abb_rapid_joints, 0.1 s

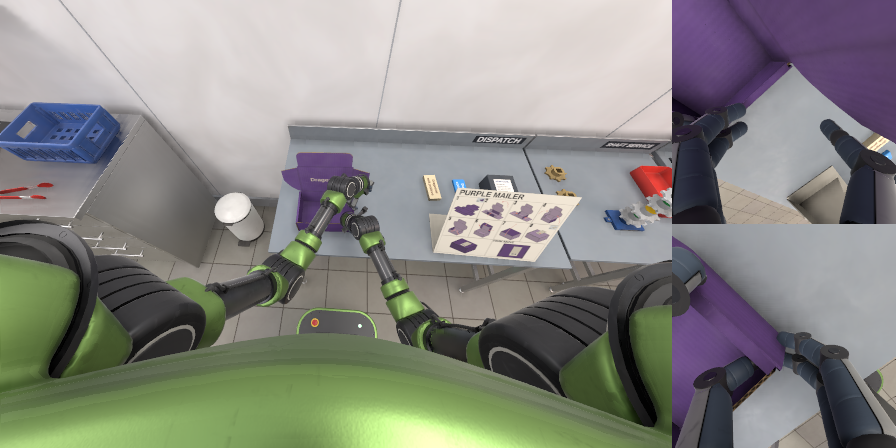R joints -24 -2 89 12 -45 142, 509 -41 34, 22 -11 -97, -62 -78 -5, 0, tips 0 -17 142, 12 1 145, -12 -3 143. L joints -25 18 76 22 -41 153, 623 -71 112, 20 -18 -96, 72 -64 27, 81, tips 0 50 146, 12 -49 146, -12 -48 147. Torso joints 731. Base. Camera 93 4 916, 44 3 -90, 7 -100 0
T_ROB_R: MoveAbsJ [-24.1,-1.5,89.4,12.3,-44.8,142.2], vmax, fine, tool0;
T_ROB_R: g_MoveTo 0.0;
T_ROB_R: Set_thumb [0.0,-17.3,141.5];
T_ROB_R: Set_index [11.5,1.1,144.8];
T_ROB_R: Set_middle [-11.5,-3.2,142.9];
T_ROB_L: MoveAbsJ [-24.8,17.5,75.6,21.6,-40.9,153.4], vmax, fine, tool0;
T_ROB_L: g_MoveTo 81.4;
T_ROB_L: Set_thumb [0.0,49.8,145.9];
T_ROB_L: Set_index [11.5,-48.9,145.7];
T_ROB_L: Set_middle [-11.5,-48.5,146.7];
Set_torso [731.3];
Set_base [0.0,0.0,0.0];

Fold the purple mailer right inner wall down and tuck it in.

T_ROB_R: MoveAbsJ [-24.0,-1.2,88.9,12.3,-44.5,142.1], vmax, fine, tool0;
T_ROB_R: g_MoveTo 0.4;
T_ROB_R: Set_thumb [0.0,-3.0,136.0];
T_ROB_R: Set_index [11.5,-15.8,135.0];
T_ROB_R: Set_middle [-11.5,-10.5,139.4];
T_ROB_L: MoveAbsJ [-24.7,17.9,72.1,23.7,-37.9,150.9], vmax, fine, tool0;
T_ROB_L: g_MoveTo 81.6;
T_ROB_L: Set_thumb [0.0,50.1,145.9];
T_ROB_L: Set_index [11.5,-48.9,146.9];
T_ROB_L: Set_middle [-11.5,-48.4,146.6];
Set_torso [730.4];
